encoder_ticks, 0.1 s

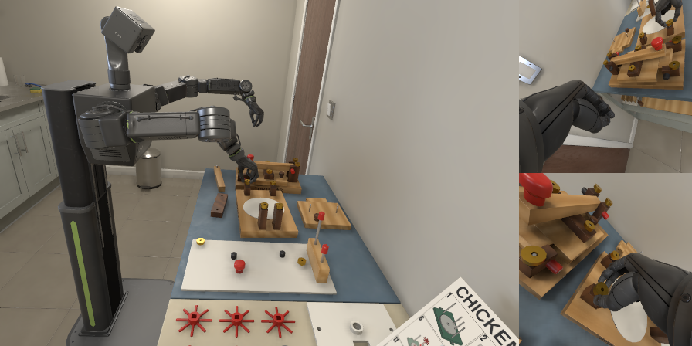R joints 99 3 -116 96 56 -68 102, 506 80 943, 1 -3 -100, 100 7 1, 18, tips 12 21 105, 20 52 105, 5 52 104, -9 36 47, -18 35 42. L joints 108 71 -109 62 126 -68 -56, 541 501 1070, 0 -1 -100, -76 65 0, 0, tips 7 -37 102, 17 -39 104, 2 -44 106, -11 -42 102, -23 -44 92. Torso joints 751. Base. Camera 442 -1014 1469, 9 91 -41, 99 -6 10
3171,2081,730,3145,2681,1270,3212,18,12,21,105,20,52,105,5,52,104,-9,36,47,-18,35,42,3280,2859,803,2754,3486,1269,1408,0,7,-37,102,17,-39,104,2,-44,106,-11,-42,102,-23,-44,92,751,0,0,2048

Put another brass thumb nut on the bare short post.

3168,2081,728,3142,2677,1271,3213,3,13,36,101,19,47,103,5,45,101,-9,36,47,-18,35,43,3280,2860,803,2754,3486,1269,1408,0,7,-35,102,17,-40,105,2,-41,104,-10,-42,102,-23,-44,92,751,0,0,2048
